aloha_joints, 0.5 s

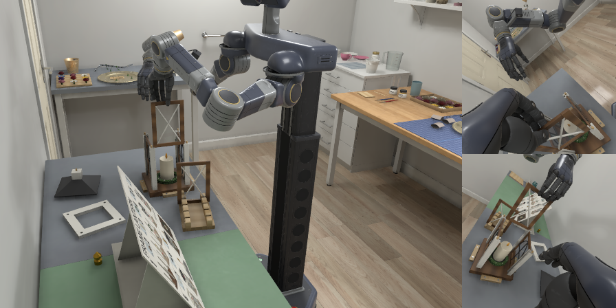R joints 71 60 -48 97 103 -102 -47, 412 -283 1139, 8 20 -98, 33 92 22, 96, tips 15 -10 124, 21 104 125, 4 104 125, -12 104 122, -27 101 104. L joints 28 93 -64 92 110 -84 -24, 413 4 1206, 0 3 -100, 5 100 3, 0, tips 16 -40 124, 22 -55 124, 5 -54 123, -12 -61 122, -28 -64 110. Torso joints 659. Base. Camera 700 1359 1647, -33 -85 -42, -94 35 2
[0.488, 1.629, -1.117, 1.600, 1.921, -1.464, -0.423, 0.00, 0.016, -0.040, 0.124, 0.022, -0.055, 0.124, 0.005, -0.054, 0.123, -0.012, -0.061, 0.122, -0.028, -0.064, 0.110, 1.245, 1.044, -0.830, 1.694, 1.791, -1.779, -0.829, 1.00, 0.015, -0.010, 0.124, 0.021, 0.104, 0.125, 0.004, 0.104, 0.125, -0.012, 0.104, 0.122, -0.027, 0.101, 0.104, 0.659, 0.000, 0.000, 0.000]

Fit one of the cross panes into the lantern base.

[0.511, 1.549, -1.181, 1.652, 1.858, -1.406, -0.445, 0.00, 0.016, -0.055, 0.119, 0.021, -0.047, 0.122, 0.005, -0.047, 0.120, -0.012, -0.061, 0.122, -0.028, -0.063, 0.110, 1.250, 1.026, -0.838, 1.697, 1.777, -1.777, -0.842, 0.99, 0.015, -0.009, 0.124, 0.021, 0.103, 0.125, 0.004, 0.104, 0.125, -0.012, 0.105, 0.122, -0.028, 0.103, 0.103, 0.666, 0.000, 0.000, 0.000]
